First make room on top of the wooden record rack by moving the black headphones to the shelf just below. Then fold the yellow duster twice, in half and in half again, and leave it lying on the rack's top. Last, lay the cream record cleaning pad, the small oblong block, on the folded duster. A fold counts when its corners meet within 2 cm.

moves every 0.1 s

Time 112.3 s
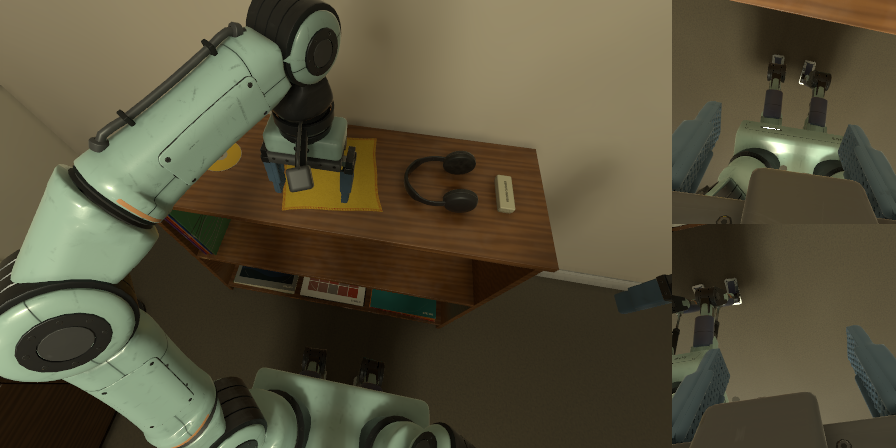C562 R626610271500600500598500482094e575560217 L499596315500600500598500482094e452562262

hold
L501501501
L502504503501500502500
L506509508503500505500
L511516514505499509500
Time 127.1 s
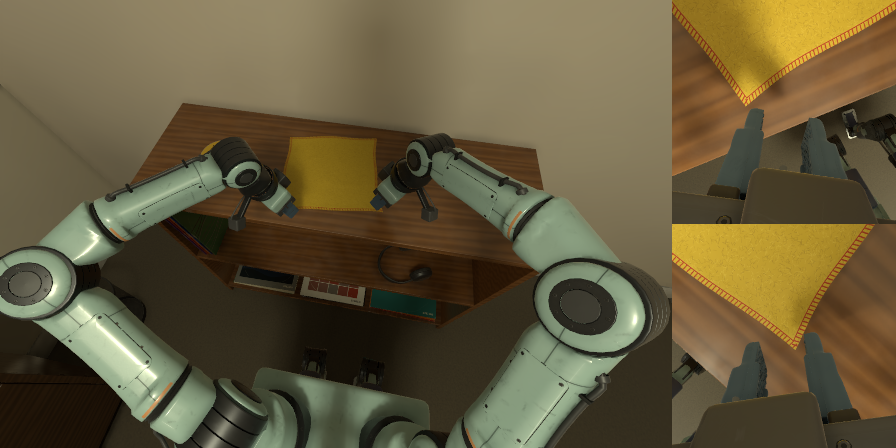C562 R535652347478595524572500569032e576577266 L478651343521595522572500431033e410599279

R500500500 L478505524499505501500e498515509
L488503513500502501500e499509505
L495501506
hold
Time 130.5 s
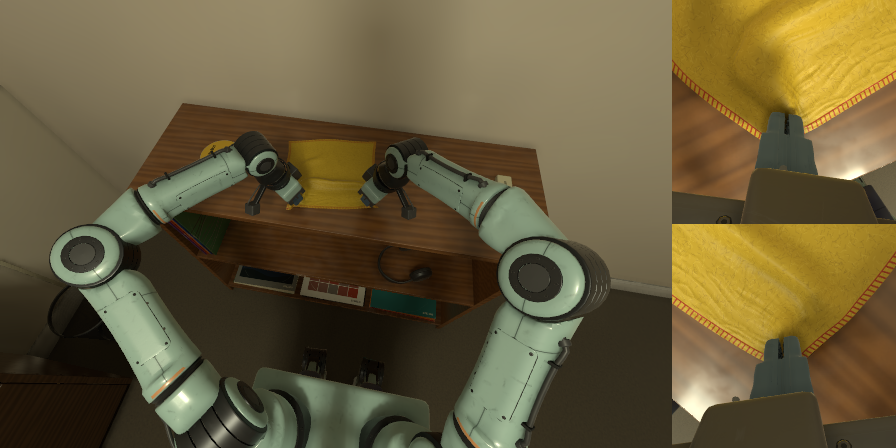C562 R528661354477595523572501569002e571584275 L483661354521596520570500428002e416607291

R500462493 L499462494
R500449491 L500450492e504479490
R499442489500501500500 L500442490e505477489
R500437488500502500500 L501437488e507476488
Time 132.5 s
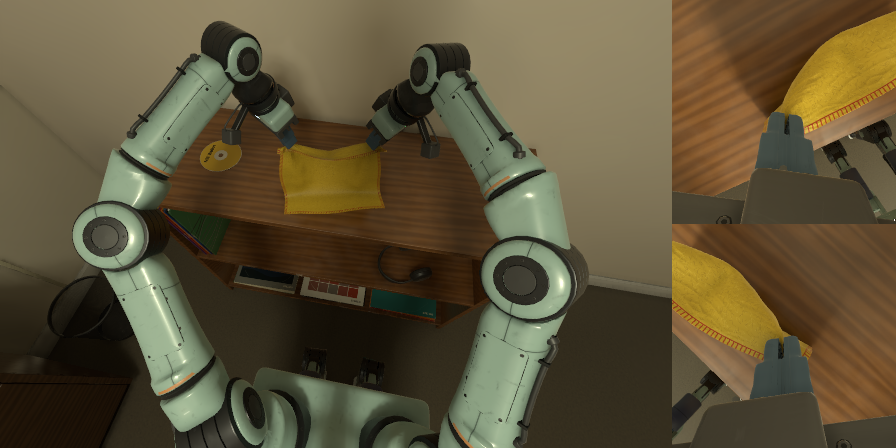C562 R528621365471591529572501569002e565582276 L483622365521596520570500428002e433594294

R500542539503498503500 L501542539
R501542525502499501500 L500541524
R500541506500499499500 L500540506e486518504
R500537485498500497500 L499537485
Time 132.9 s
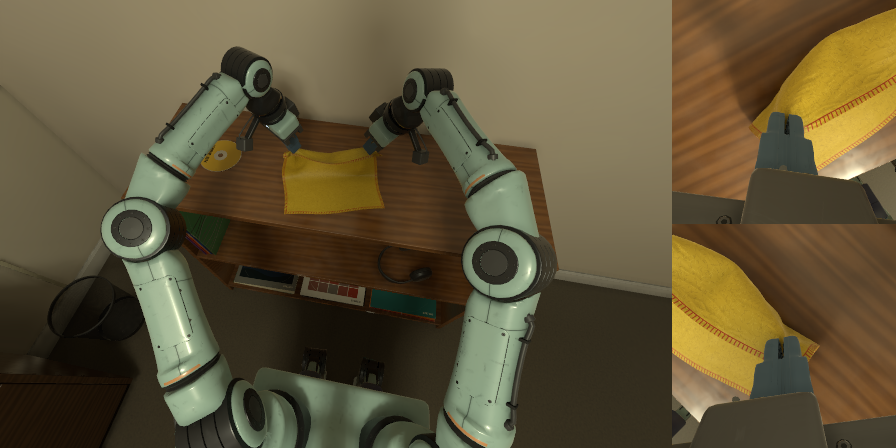C562 R528635372470590530571500571002e564591282 L483636373521596520570500428002e435601300

R499534470497500497500 L499534470
R500534465496501496500 L499533465
R500535465496501496500 L499535465
R500537468496501496500 L499537468e473505484
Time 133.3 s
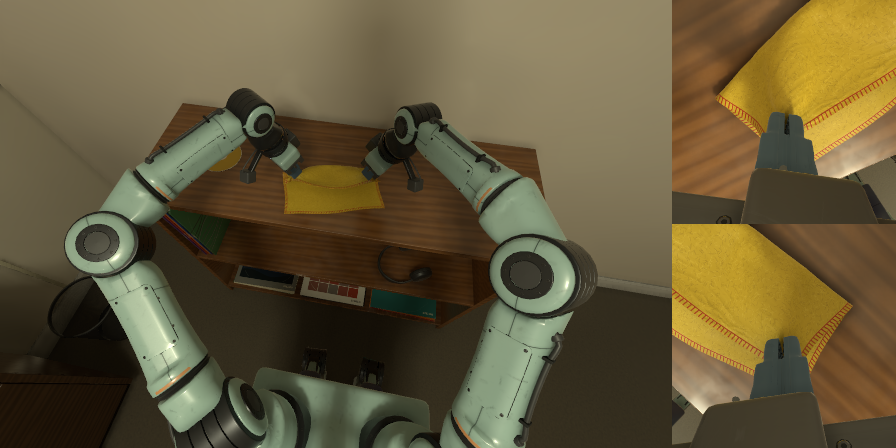C562 R528647362474593527572500570002e569585277 L483647362521596521570500429002e424602294

R500536471496500497500 L499536471e477507486
R500531477496500497500 L499530477
R501522483 L500522483
R500513491 L500512491
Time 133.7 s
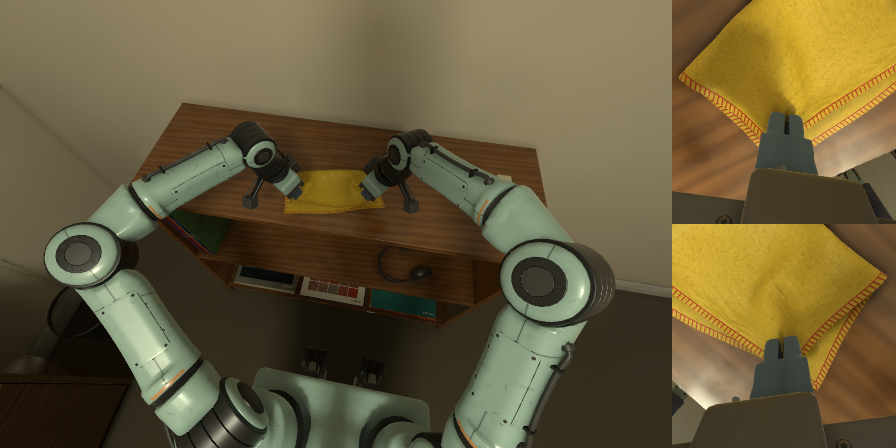C562 R528657354477594524572500570002e571583274 L483657355521596521570500429002e417604290

L500506496
R500502499
hold
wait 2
R501500501500499500500 L500500499500499500500
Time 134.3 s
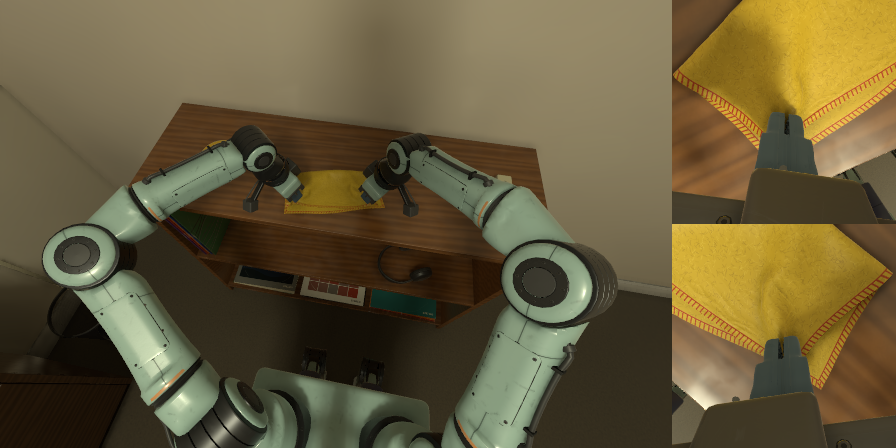C562 R528658353477594523572500570002e571582274 L483658354521596520570500428002e417604290

R501500503500498500500 L500501499500498500500
R502501505500495500500 L501501497500495500500
R503502507500494500500 L502502497500494500500
R503502506500493499500 L502502496500494500500
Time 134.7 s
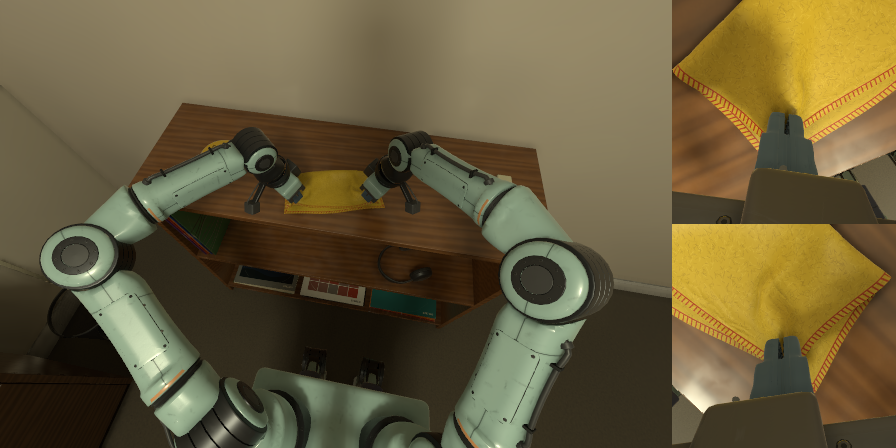C562 R529658355476595522569500573002e572584275 L483658353520596521573500432002e417603289

R502501505500495500500 L501502497500495500500
L501501498
R500500502500499500500
hold
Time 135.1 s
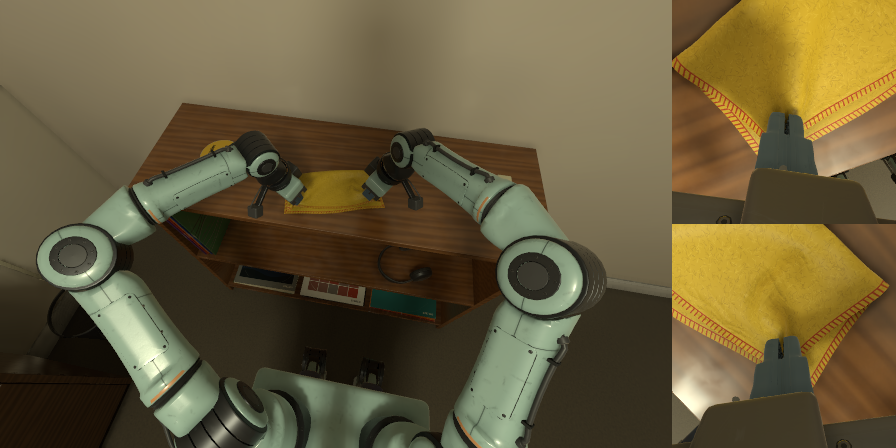C562 R529658356475595521565500576002e572585276 L483659352519596522576500435002e417602289

hold
hold
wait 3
R501501500500498500500 L501500500500499500500
R502502501500497500500 L502501499500497500500
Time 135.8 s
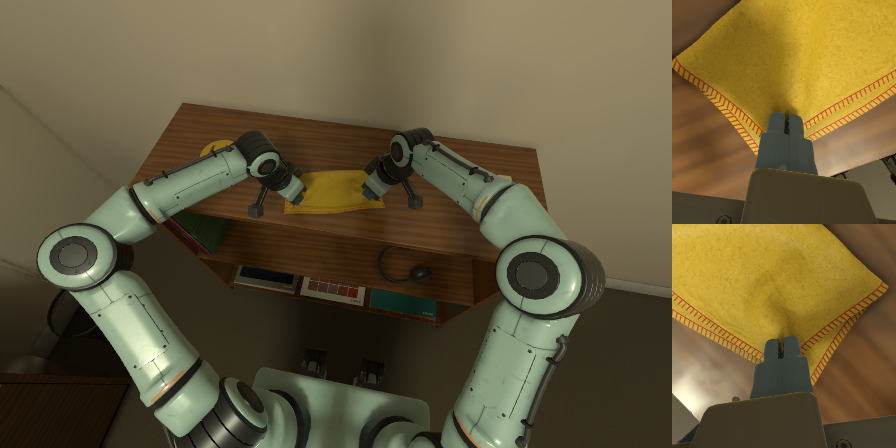C562 R529658356475595521565500576002e572585276 L484659352519596522576500435002e417602289

R503505502500497500500 L503504498
R503509502500497500500 L503508498500497500500
R502511502 L502511499
R501511501500499500511 L500511499500499500511
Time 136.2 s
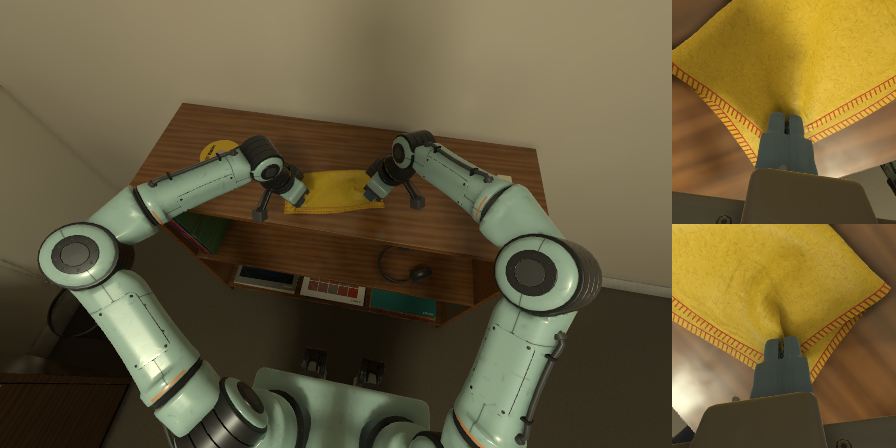C562 R530661357475595520562500578002e572587277 L484661352518596523578500438002e417602289

R502508500 L498508500
R503504500500500500514 L496504499500500500519
R505501500 L495501500
R506501500500500500513 L494501499500500500513
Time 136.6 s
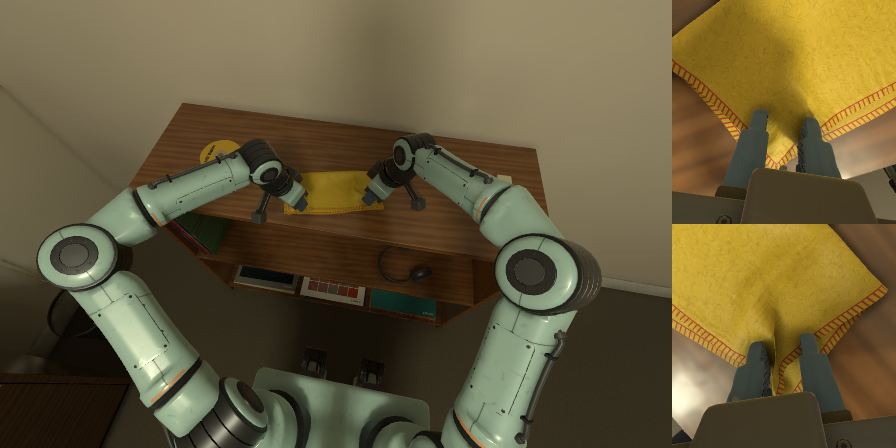C562 R531662357475595520562500578038e573588278 L483662352518596523578500438038e417602289

R507501501 L494501500e495503498
R506501501 L494501500
R506501501 L494501500
R506501501 L494501500
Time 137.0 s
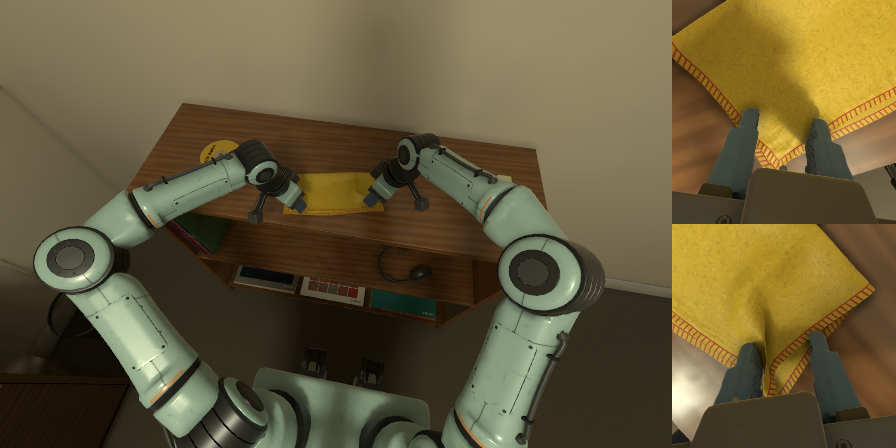C562 R533662357474595520562500578039e574588278 L481663352518596523578500438039e415603288

hold
L497501500
hold
hold
hold
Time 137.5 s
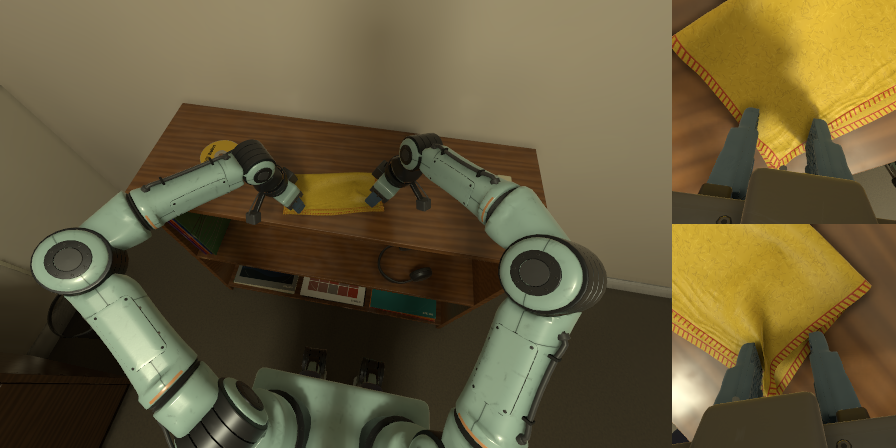C562 R534662357474595520562500578039e574588278 L481663352519596523578500438039e415603288

R499498500500500500495
R496496500500500500481
R490495500
R485496501499500501497
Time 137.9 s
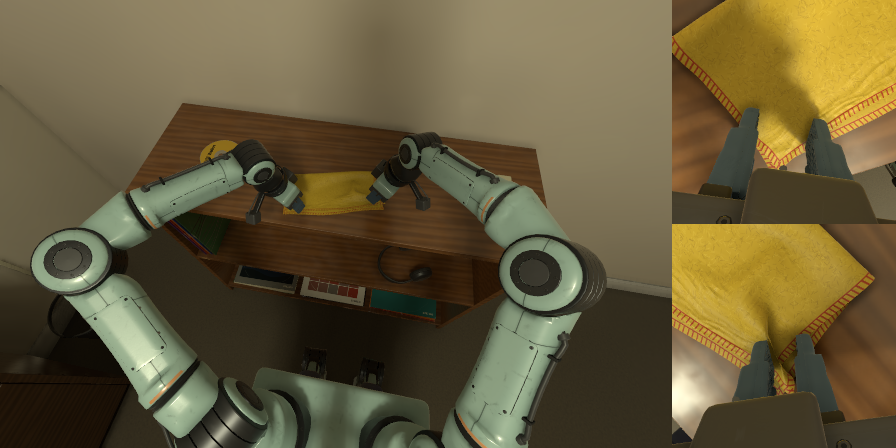C562 R533662357474595520562500578020e574587277 L481663352518596523578500438039e415603287

R484499502
R488502502
R493504502
R497505501
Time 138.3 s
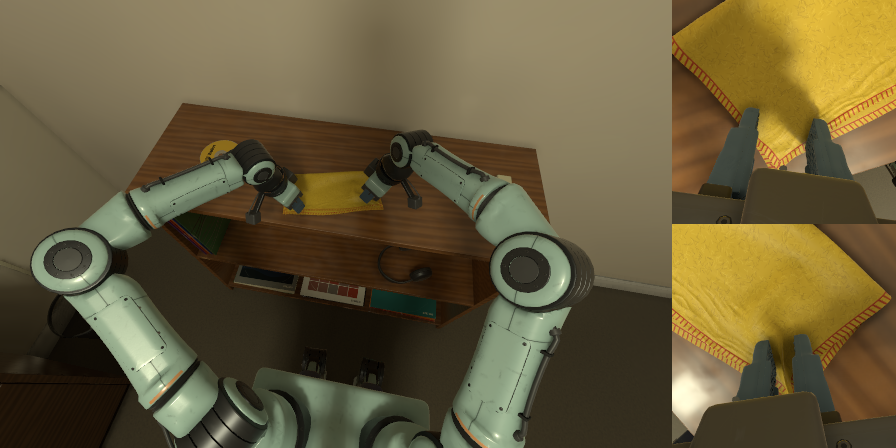C562 R528662357473594519562502578018e572588279 L480663352518596523578500438039e415603287

hold
R500503500500500500506
R501501501
R502501502500500500506
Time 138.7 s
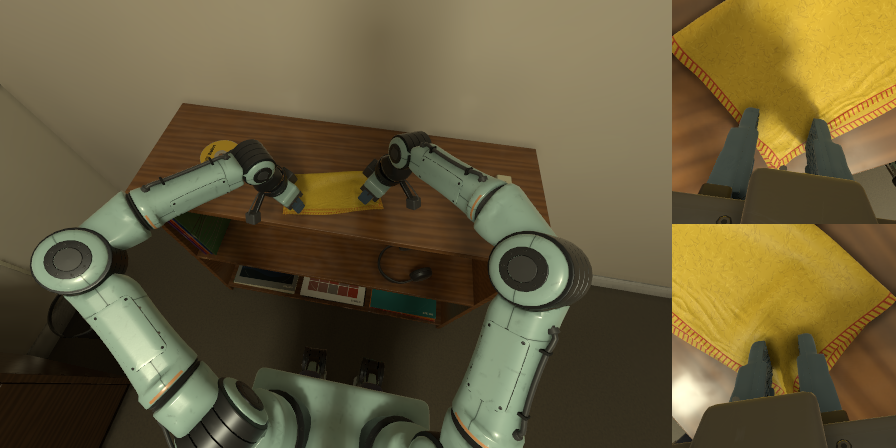C562 R528662358473594519562502578023e572589279 L480663352518596523578500438039e415603288

R503502504
R504502504500500500506
R504502504
R504502504499500500504
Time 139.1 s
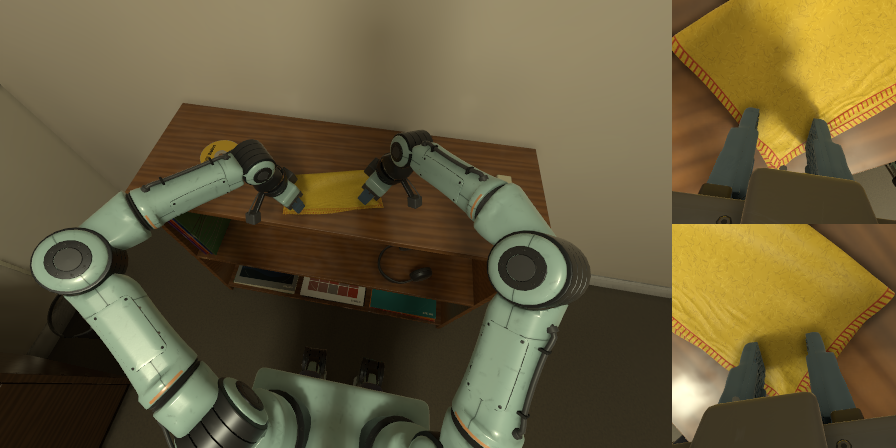C562 R529662359473594520562501578035e572589280 L481663352518596523578500438039e415603288

R505502504
R505502504
R505502503
hold
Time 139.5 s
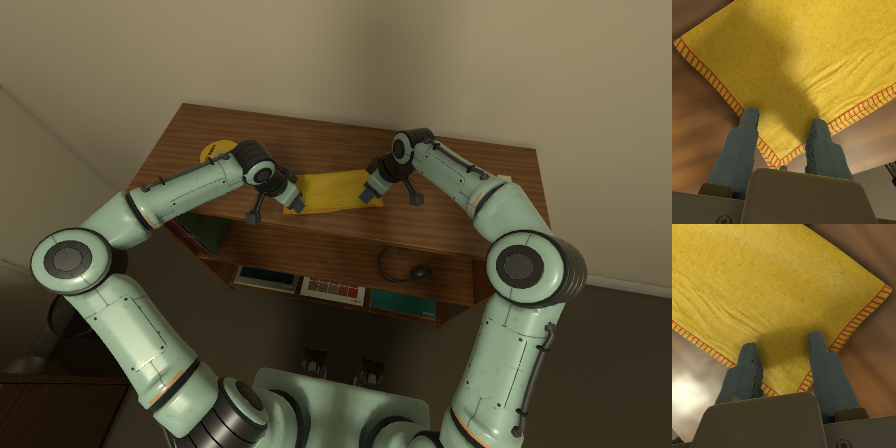C562 R530662360473594519562502578038e572590281 L481663352518596523578500438039e415603288

hold
R502502500
R502502500500500499500
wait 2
R501495500 L499496499
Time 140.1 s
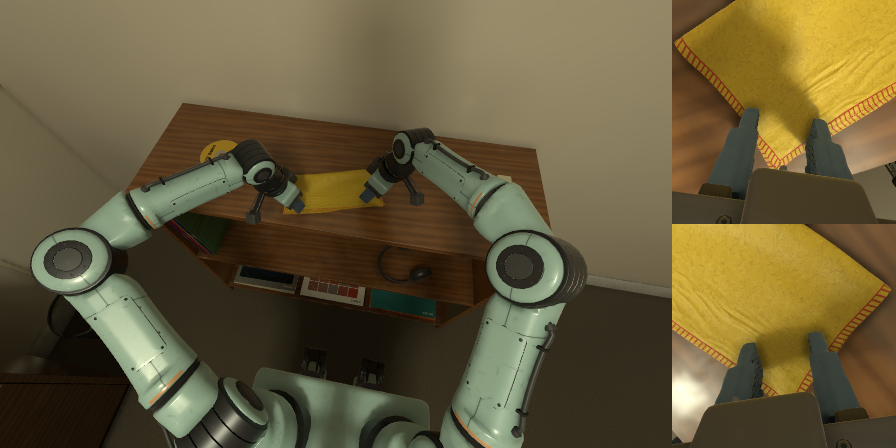C562 R530662360473595519562502578039e572590280 L481663352518596523578500438039e415603288

R499487499 L498489498
R492472495e499491494 L496477497
R484461492500501500508 L492467494
R481465490499507499500 L483462486e491484478
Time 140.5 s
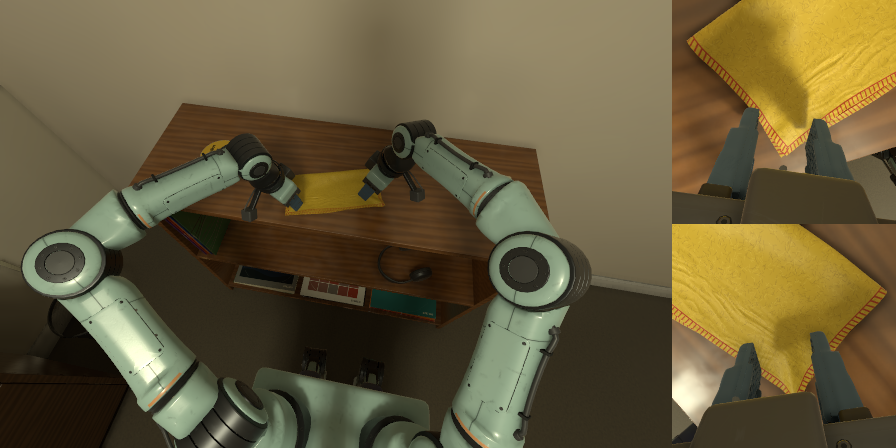C562 R528655358474595519562502578047e571588279 L479657350518596523578500438039e414600285

R483478491498515499507 L474462478e484484469
R484490491497520498500 L468469473e479489465
R484495491496522498507 L469476474
R482497490496523497500 L475485479
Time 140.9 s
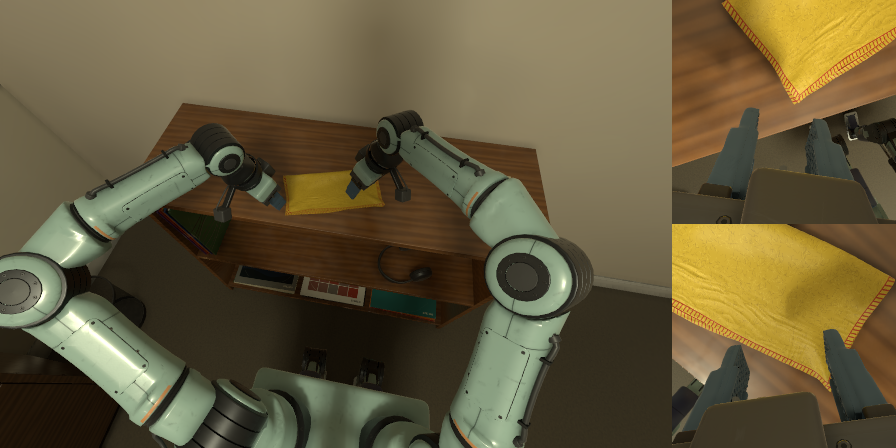C562 R522649355479596521576502565061e567583276 L470645343518596523578500438039e409595275

R482499490496523497508 L483490486
R480500488496523497500 L491495492
R480500488496523498507
R479501488496523498500
